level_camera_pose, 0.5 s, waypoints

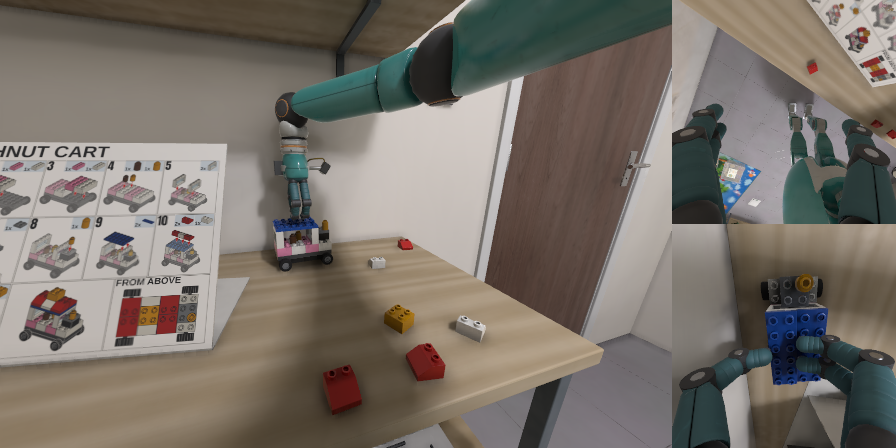R -94 131 533, 0 100 0, 36 0 -93, 23, tips 0 -21 129, 12 20 131, -12 20 131. L -405 -104 -7, 0 100 0, 69 0 72, 126, tips 0 75 145, 12 -74 147, -12 -74 147. Base. Head -46 15. Camera 238, 0 27 96, 100 0 0
R476533383500600500536500407023t500500500i500500500m500500500 L399474248500600500569500572126t500500500i500500500m500500500 B500500500 E500500

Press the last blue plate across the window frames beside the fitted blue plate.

R474533383501600500536499407015t500503499i500495499m500495500
